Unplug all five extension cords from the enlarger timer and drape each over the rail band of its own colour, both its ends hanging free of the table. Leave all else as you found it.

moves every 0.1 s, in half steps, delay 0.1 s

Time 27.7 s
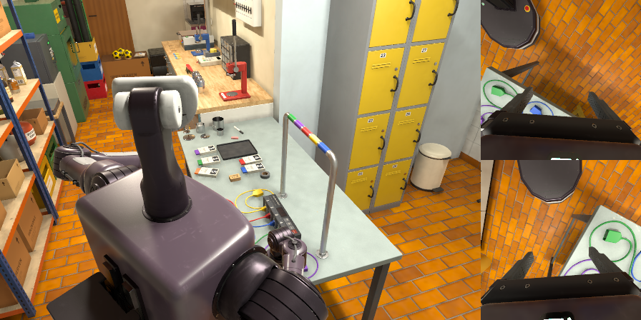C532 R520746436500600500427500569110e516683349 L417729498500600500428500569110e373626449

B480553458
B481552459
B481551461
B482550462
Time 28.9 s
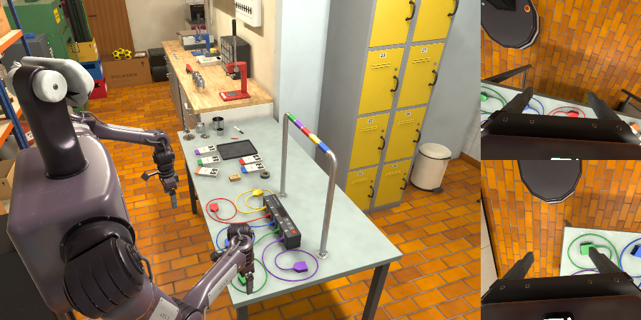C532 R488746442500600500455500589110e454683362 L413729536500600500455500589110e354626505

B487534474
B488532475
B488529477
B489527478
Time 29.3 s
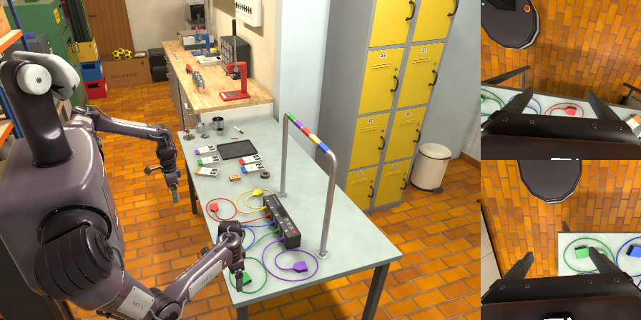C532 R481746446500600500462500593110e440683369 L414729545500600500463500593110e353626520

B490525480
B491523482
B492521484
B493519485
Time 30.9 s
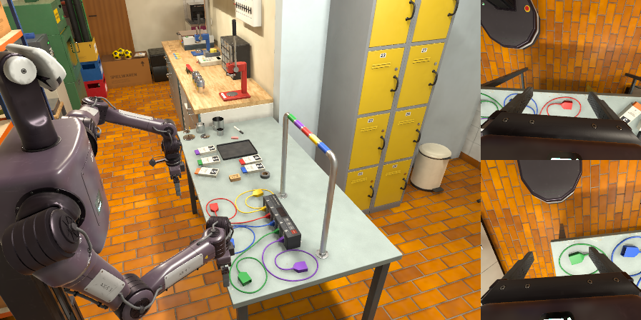C532 R472746451500600500473500596110e422683380 L416729557500600500473500596110e353626540

hold
hold
B503503500
B508509500
B513517501
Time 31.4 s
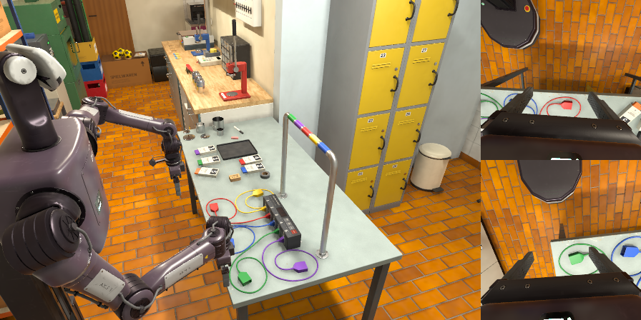C532 R472746451500600500473500596110e422683380 L416729557500600500473500596110e353626541

B519524502
B525531502
B529536502
B533541502
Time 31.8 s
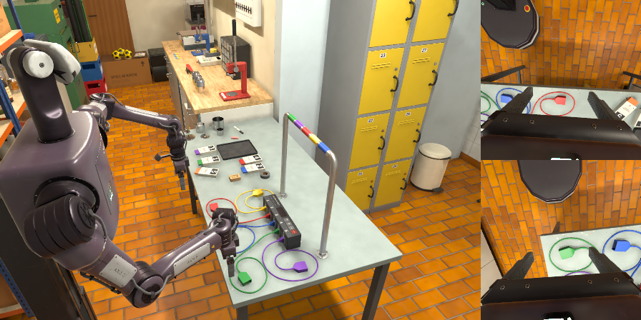C532 R477746463500600500472500596110e427683392 L421729569500600500473500596110e358626553

B536545502
B539548502
B540550503
B542552503
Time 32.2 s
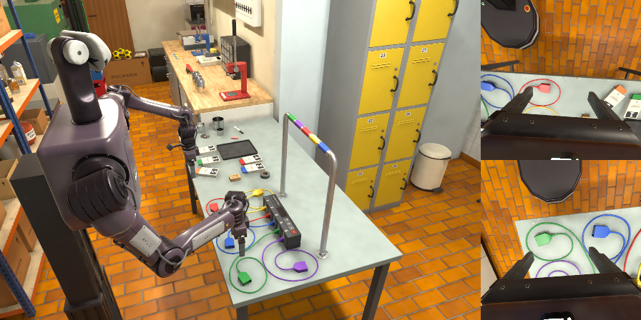C532 R487746488500600500472500596110e437683416 L430729593500600500472500596110e367626576

B542552503
B541551503
B539549503
B538547502
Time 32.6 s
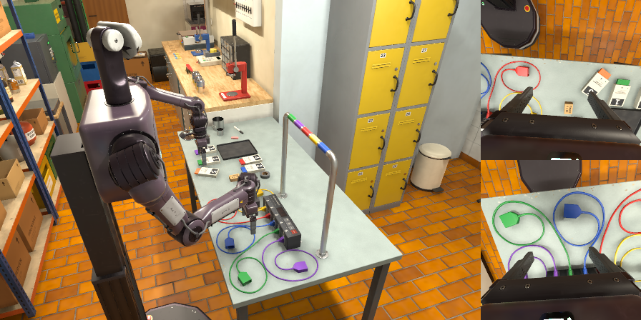C532 R498747516500600500471500596110e449683444 L440729621500600500471500596110e377626603

B535543502
B531538502
B526533502
B522527501
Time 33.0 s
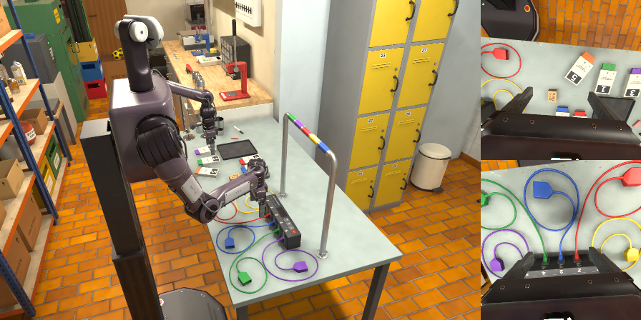C532 R507747540500600500470500595110e458683467 L448729645500600500471500596110e385626626

B517521501
B511514501
hold
hold
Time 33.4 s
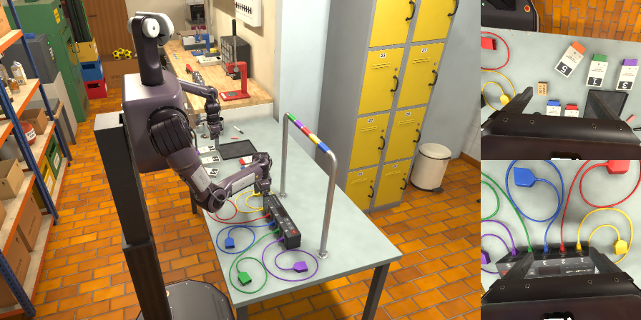C532 R511747552500600500470500595110e463683479 L452729656500600500470500595110e389625638

hold
hold
hold
hold
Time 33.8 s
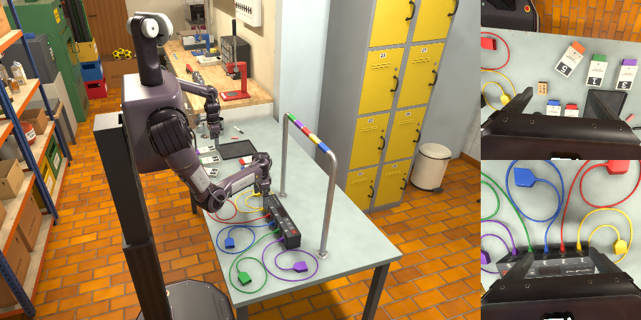C532 R511746551500600500470500595110e463683479 L452729656500600500470500595110e389626638

hold
hold
hold
hold
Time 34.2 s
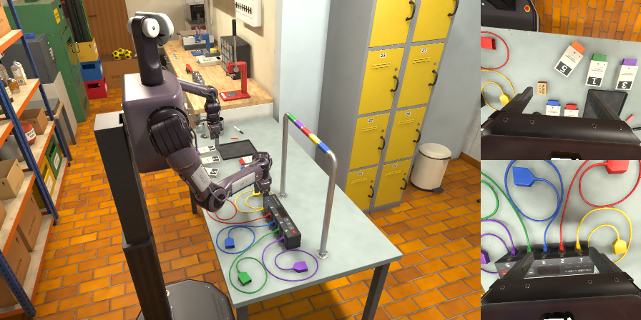C532 R511746552500600500470500595110e463683479 L452729656500600500470500595110e389626638

R492492493499502492460 L505506491510500501460
R484482488497502479460 L514514481521500503460
R473472482496504465460 L525522469534500504460
R467464477500504455500 L533528462544498504500
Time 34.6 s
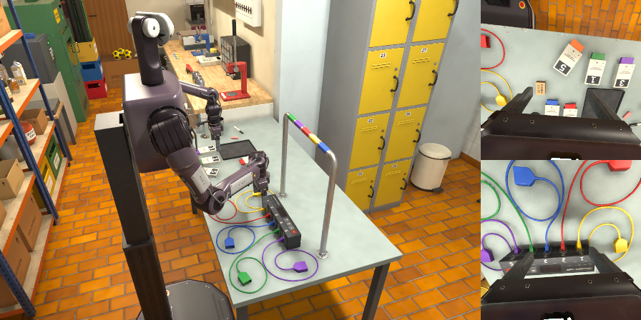C532 R509744551511599498472505596110e464684471 L454731654498599511470489595109e390633636

R463466473503500452460 L537530461549498505460
R464472471504496453460 L540530461550500504460
R477490469510486464460 L539530462548500503460
R494512465516476476466 L535528464546500503470
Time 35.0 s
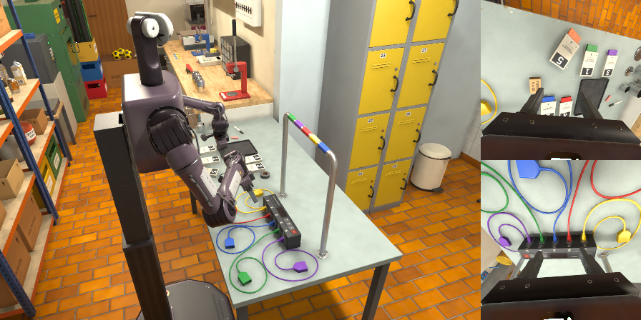C532 R502737546543590500475512596064e476681457 L462737646495591541470459586060e395649631

R502526464517470483500 L533528462543500503500
R515542468519464493500 L535532451541502502500
R528558468521458503500 L539540438540504498500
R542564476518464516500e545436470 L533540433525508490500
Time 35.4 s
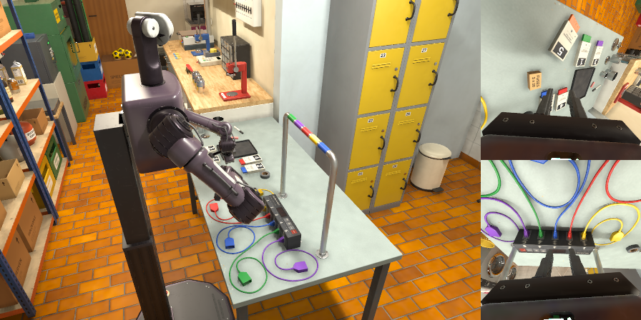C532 R502742538552583522456504590030e497664446 L470744638494573568471433569030e406663623

R555566489508480531500e510480482 L517532430494516479500
R551558502494500540500e495512514 L499524435466520475500
R539534513480520538500e495524557 L484516451452520476500
R528514519471530533500 L483510459446518479500
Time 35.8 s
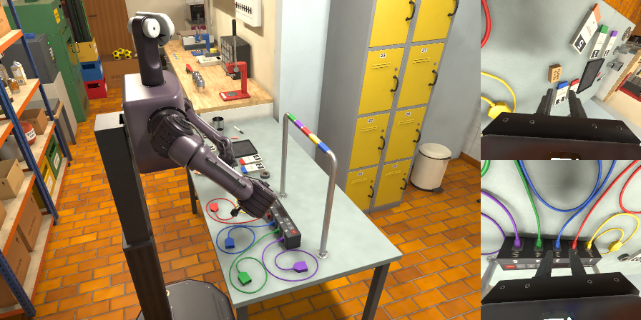C532 R513756535531589533444489582030e502657444 L475751622511573568470437572030e416657627

R520506517472528526500 L492504458444516482500
R512504511478522518500 L510496450444514488500
R508502507485516511500 L533486441443508498500
R505502504489510506500 L549480442450500512500
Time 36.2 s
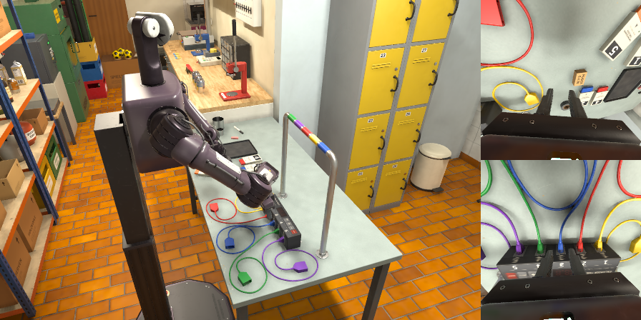C532 R518759539516598511464496593030e500662461 L474752613527591532473475593030e410640637

R503502503495506503500 L554480451465494522500
R502500501496504502500 L547482464478492526500
R501500498 L534484477487494521500
L522488484494496513500
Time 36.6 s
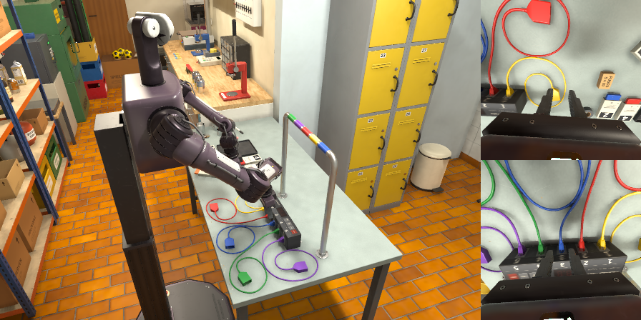C532 R520759540513599504470500595030e500662468 L486748602512599505471499596030e421644634

L512494489496498507500
L507496495498498506500
hold
L500500497500500500500
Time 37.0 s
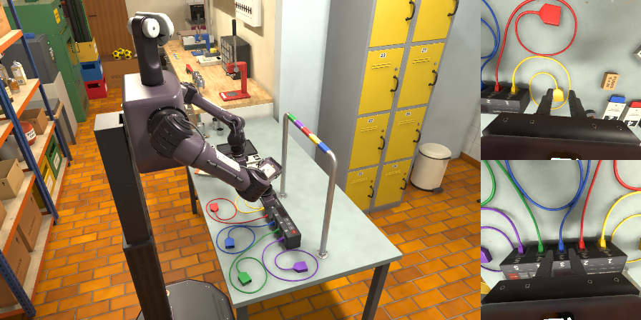C532 R519759540513599504470500595030e500662468 L488746601507600502470500595030e425645633

hold
hold
hold
hold
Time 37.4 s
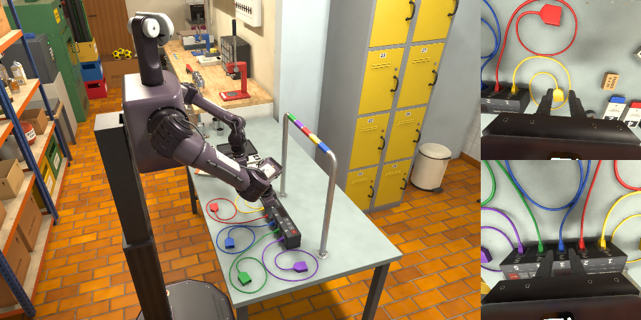C532 R519759540513599504470500595030e500662468 L488746601506600502470500595030e425645633

R497500497
L497500497
hold
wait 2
R506516500
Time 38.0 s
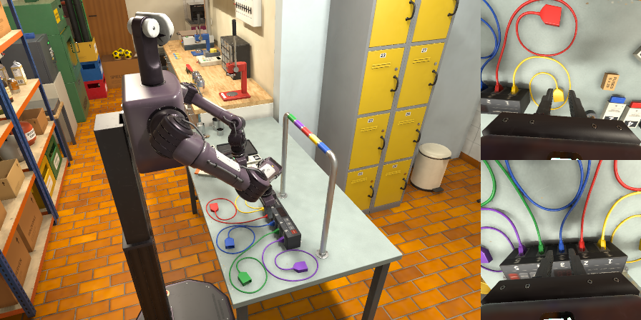C532 R519759540513599504470500595030e500662467 L488746601507600502470500595030e425645633

R513532501
R513538501
R510540501501498498500
R507540501
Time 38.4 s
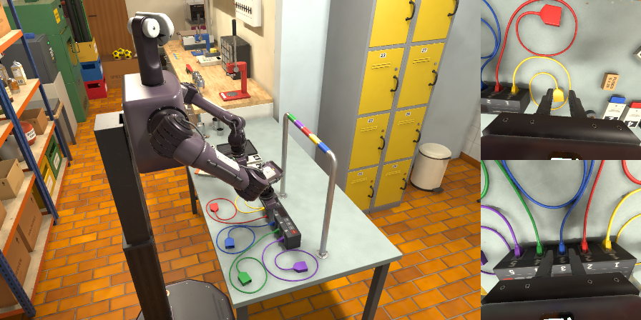C532 R522765540513599504470500595030e498663470 L488746601506600502470500595030e425645633

R504538501
R503534500
R501528498
R501516498
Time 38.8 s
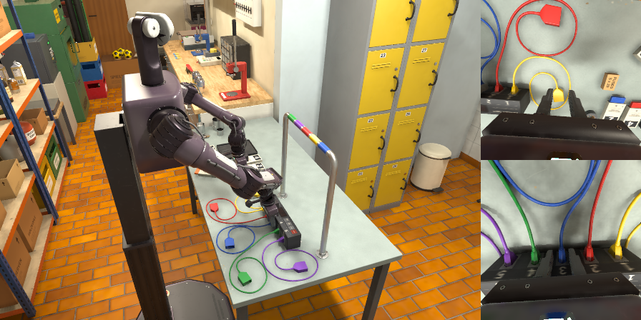C532 R523773541513599504469500595030e495665475 L488746601507600502470500595030e425645633

hold
hold
R498500496500500500470
hold
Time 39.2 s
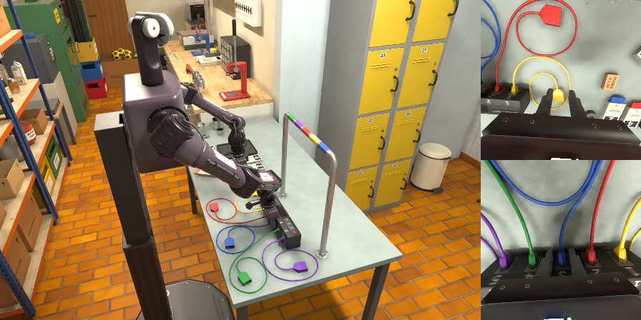C532 R523775541514599504469500595030e494665476 L488746601507600502470500595030e425645633

hold
hold
hold
hold
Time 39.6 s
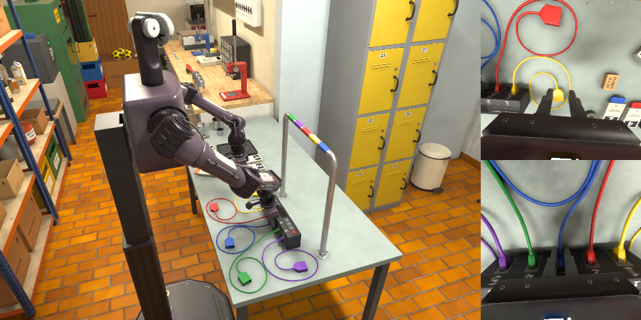C532 R523775541513599504469500595012e494665476 L488746601507600502470500595030e425645633

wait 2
R488500492500502500500
R477500487e505500486
R464500484
R452500482
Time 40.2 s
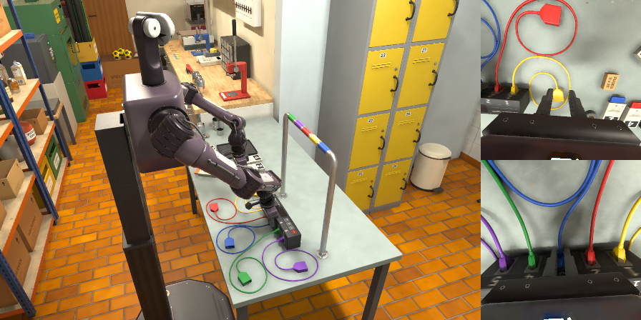C532 R523775541514599505469500595012e495665475 L489747601506600502469500595030e425645633

R445502478
R461504487
R474512496
R483516501500500500518
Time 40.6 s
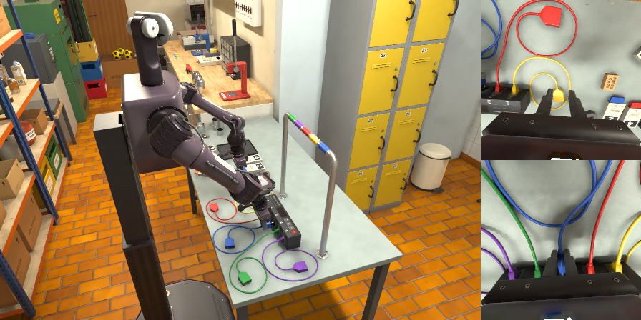C532 R513776537514599504469500595012e494667470 L488746600507600502470500595030e425645633

R489510501
hold
hold
hold
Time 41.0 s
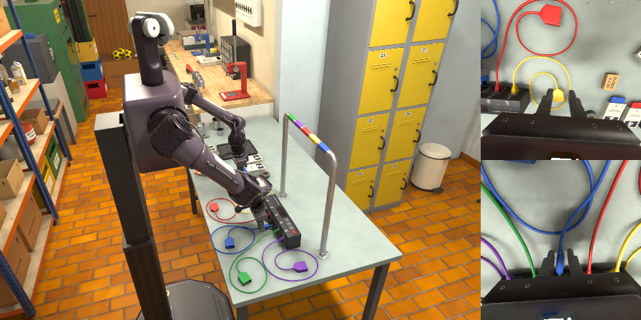C532 R511778538513599504469500595030e493668470 L488746601507600502470500595030e425645632

hold
R500484500
R503464497
R515448489
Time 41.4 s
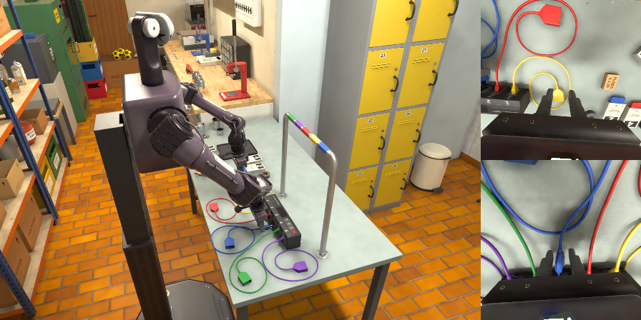C532 R511776538513599504469500595030e493668469 L488746601506600502470500595030e425645633

R528444480
R547462464e528474468
R561486455
R553504461
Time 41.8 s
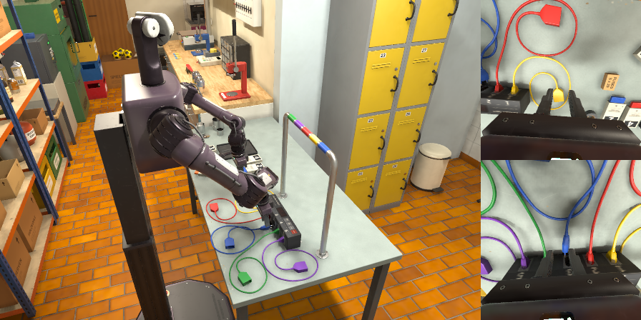C532 R518766533514599504469500595030e498664462 L488746601507600502470500595030e425645633

R537516474
R520528486 L498500499
R508534497
R503536500
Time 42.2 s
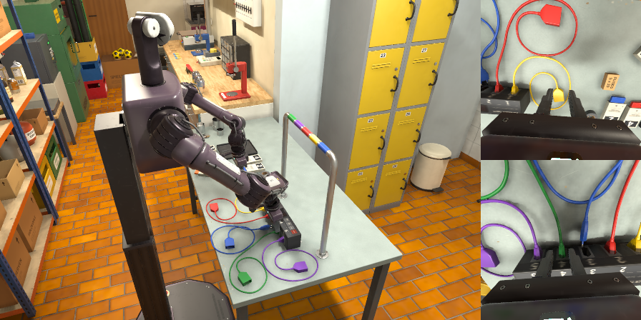C532 R527769527513599504469500595030e500663461 L488746600507600502470500595030e425645633

R503530500
R500518500
hold
hold
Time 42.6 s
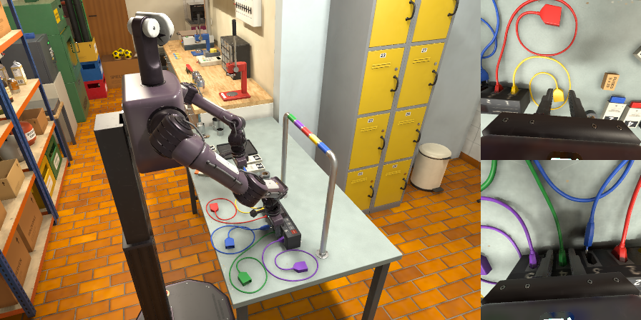C532 R528775527513599504469500595030e498665464 L488746601507600502470500595030e425645632

R498498499500500500470
hold
R498500499
hold
hold
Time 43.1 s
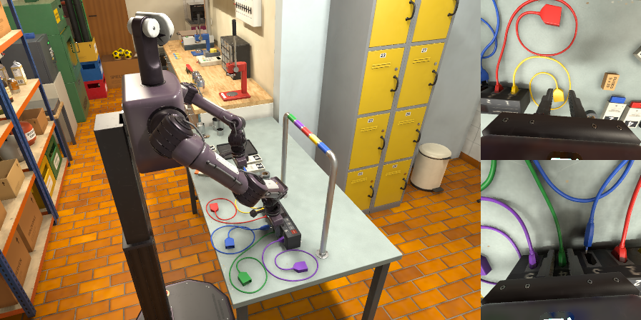C532 R527775527513599504469500595018e498665464 L488746601507600502470500595030e425645632

hold
hold
hold
R488500492
R477500487
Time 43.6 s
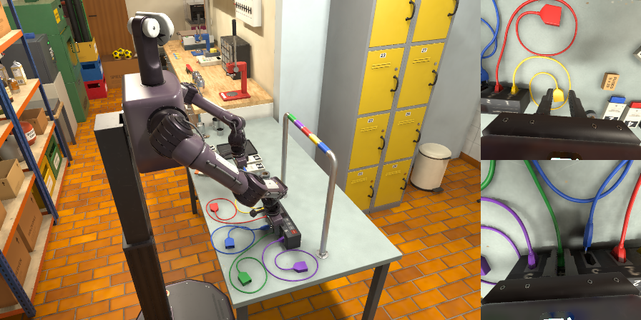C532 R527775528513599505469500595012e498665465 L488746601507600502470500595030e425645633

R462500483
R451500480
R442502478
R462504485e499502486
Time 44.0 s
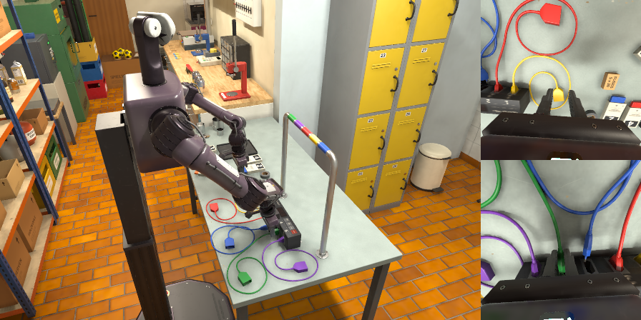C532 R521775525514599504469500595012e497666460 L488746601507600502470500595030e425645633

R474512496
R483516501500500500518
R487512499
hold
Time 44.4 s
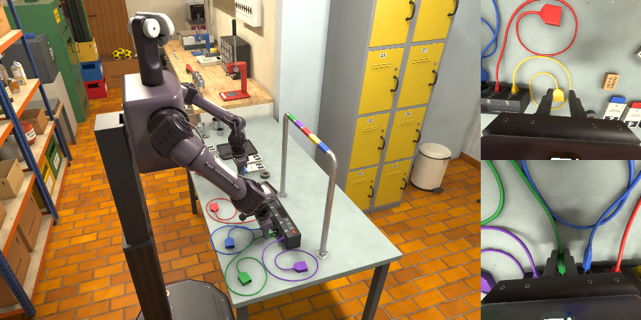C532 R516778524513599504469500595012e496667458 L488747601506600502470500595030e425645632

hold
hold
R500500500
hold
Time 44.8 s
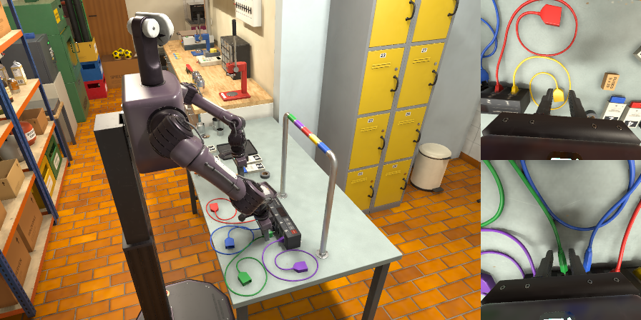C532 R515778524514599504469500595030e496667458 L488746601507600502470500595030e425645633

hold
hold
R500482500
R501464498
R513448488
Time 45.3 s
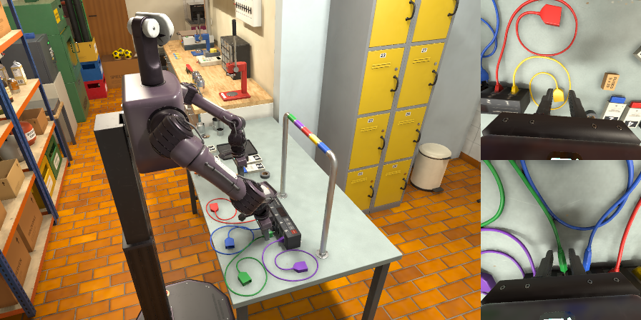C532 R515776525514599504469500595030e496667457 L488746601507600502470500595030e425645633

R530444478
R549462466
R560488457e519476479
R553504461
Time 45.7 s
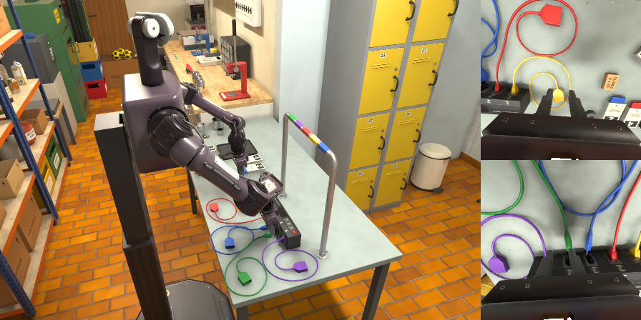C532 R522766520514599504469500595030e499662451 L488746601507600502470500595030e425645633

R538514472
R520528486
R508536497
R503534500
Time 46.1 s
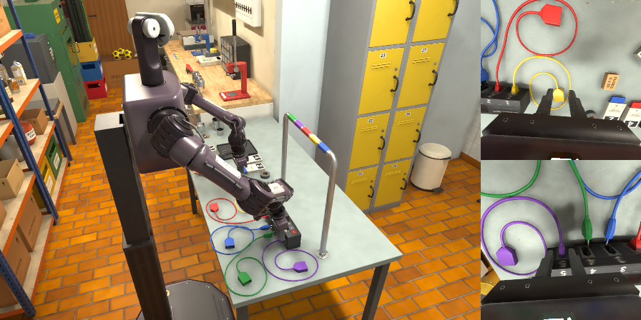C532 R531769514513599504469500595030e501661450 L488746600507600502470500595030e425646633

R502530501
R501518498
hold
R498500499
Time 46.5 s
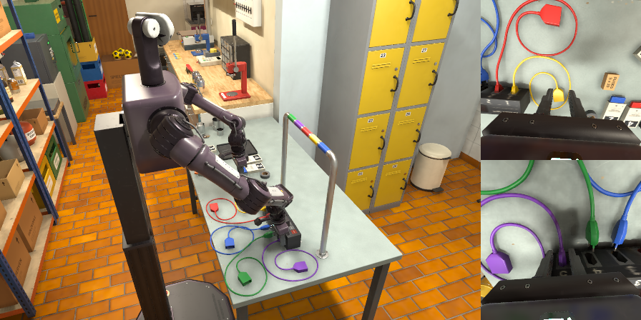C532 R532775514513599504469500595030e499663454 L488746601507600502470500595030e425646633

R498500499500500500470
hold
hold
hold
hold
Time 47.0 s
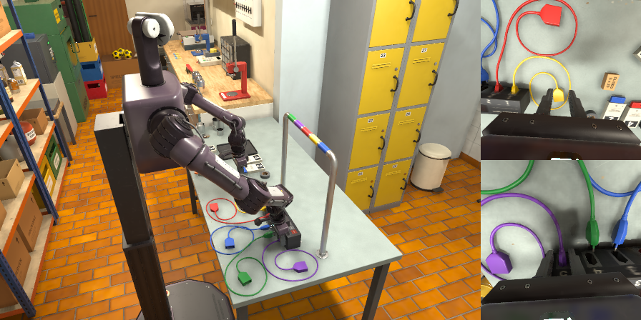C532 R532775514513599504469500595022e499663454 L488746601506600502470500595030e425646633

hold
hold
hold
R488500492
R477500487
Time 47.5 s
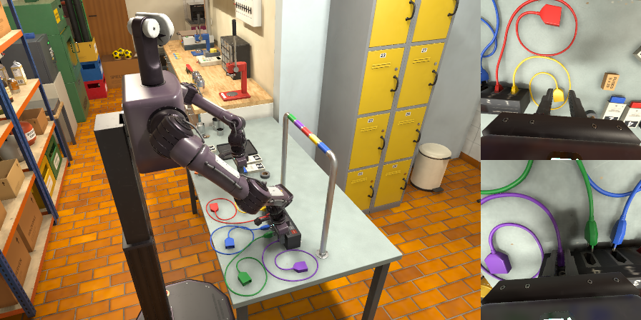C532 R532775515513599504469500595013e499663454 L488746601507600502470500595030e425646633

R462500483
R449500479
R440502477
R438506477e493502483
